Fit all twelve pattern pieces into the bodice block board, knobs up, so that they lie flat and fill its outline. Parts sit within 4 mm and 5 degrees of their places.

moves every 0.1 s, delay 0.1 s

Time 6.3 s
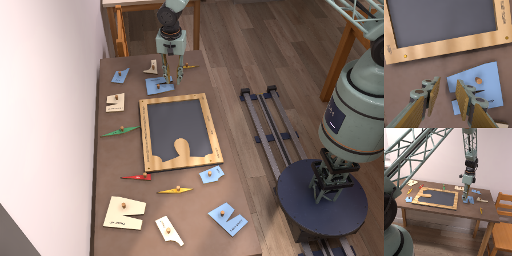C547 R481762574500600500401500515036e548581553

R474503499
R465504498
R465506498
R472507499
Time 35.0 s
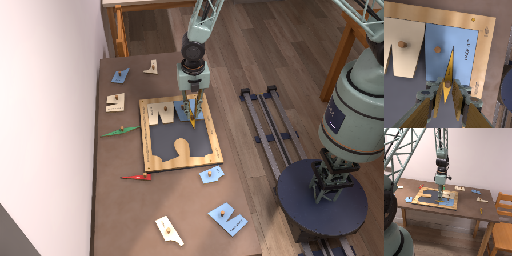C547 R505763519499600500599500517021e551570518

R499493515500494499500
R497498527500489500500
R497499536500485500500
R496500545500482500500
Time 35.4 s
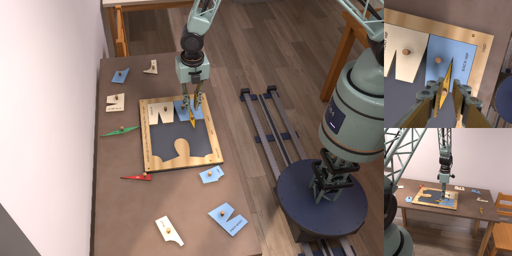C547 R504759527500600500596500529021e553567522

R496500551500479500500
R497500554501478500500
R495500554501478500500
R496500553501479500500
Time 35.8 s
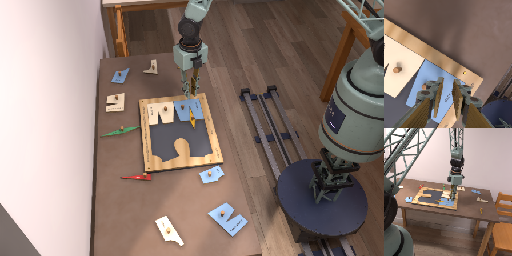C547 R502759550500600499581501558021e554569538

R496500554501479500500
R496501554502478500500
R496501554502478501500
R496500553502478501500
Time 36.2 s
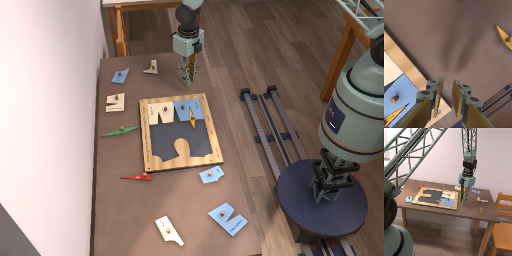C547 R500759573501600499558501582021e555572554

R496500553502478501500
R495501553502479500500
R496500553502479500500
R496500549502480501500
